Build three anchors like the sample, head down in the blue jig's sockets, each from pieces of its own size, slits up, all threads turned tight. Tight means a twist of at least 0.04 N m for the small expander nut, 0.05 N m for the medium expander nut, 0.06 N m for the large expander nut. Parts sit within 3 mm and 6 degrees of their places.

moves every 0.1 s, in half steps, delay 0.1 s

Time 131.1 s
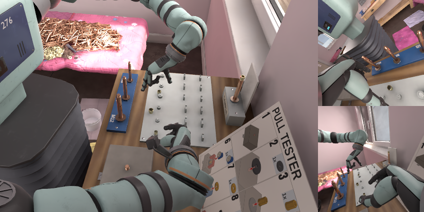C547 R509625339442558558571500571021t513516604i513562606m505537562e463567265 L506639399500600500591500543060t513511603i513414605m506463562e486587464

R489496461500510500500 L510496463500510500500 B499500524
R490498463500510500500 L510496463499508498500 B498499524
R490498463500508500500 L510496463499508498500 B498499524
R489496461500508500500 L510496463500510500500 B499500524
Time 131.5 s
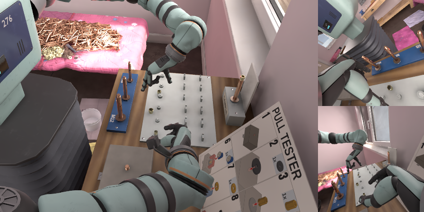C547 R509625339442558558570500571021t513516604i513562606m505537562e465566263 L506639399500600500590500543060t513511603i513414605m506463562e484588463

R490496463500510500500 L512496465500510500500 B499500524
R492498464500510500500 L512498465500510500500 B499500524
R490498465500508500500 L510498466499508498500 B499500523
R490496465500508500500 L510496466499508498500 B498500523
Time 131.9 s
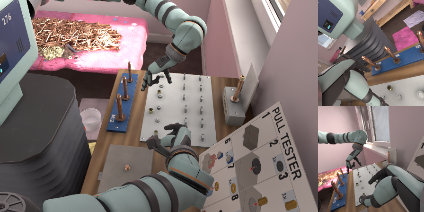C547 R509625339442558558570500571021t513516604i513562606m505537562e467564261 L506639399500600500590500543060t513511603i513414605m506463562e482588461

R490496465500508500500 L508496467500508500500 B498500523
R490496465500508500500 L507498468502508499500 B499500522
R492498469500508500500 L509498469500508497500 B499500521
R493498470500508500500 L511498470500508500500 B499499520
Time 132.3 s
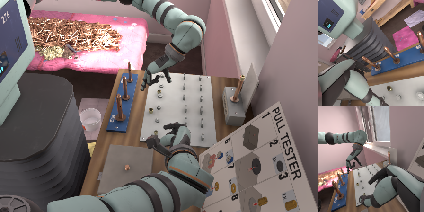C547 R509625340442558558570500571021t513516604i513562606m505537562e469563260 L505639399500600500590500543060t513511603i513414605m506463562e479588459

R492496471500506500500 L509496471500508500500 B499499518
R492496471500506500500 L507496473499508498500 B499500517
R491498474500506500500 L505496477499506498500 B499500517
R492498479500506500500 L505496479500506500500 B499500516
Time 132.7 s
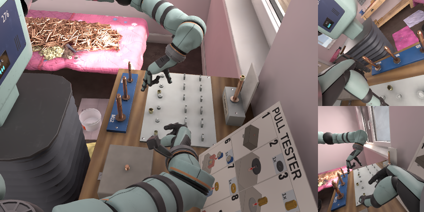C547 R509625339442558557570500571021t513516604i513562606m505537562e471563259 L506639399500600500590500543060t513511603i513414605m506463562e477587457

R494496482500506500500 L506496481500506500500 B499500514
R496496481500504500500 L504498482500504500500 B499500512
R496498484500504500500 L504498485500504500500 B500500511
R495498486500504500500 L502496486 B500500510
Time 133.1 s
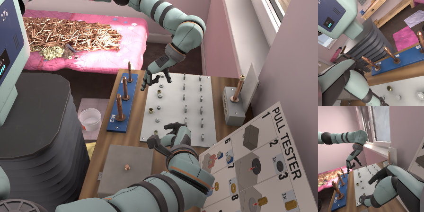C547 R509625340442557557570500571021t513516604i513562606m505537562e472562258 L505639399499600500590500543060t513511603i513414605m506463562e475586455

R496496488 L503498490499502498500 B499500508
R497496492500502500500 L500498493499502498500 B499500506
R495496496 L498496494 B500500504
R496498498 L499496496500502500500 B500500503
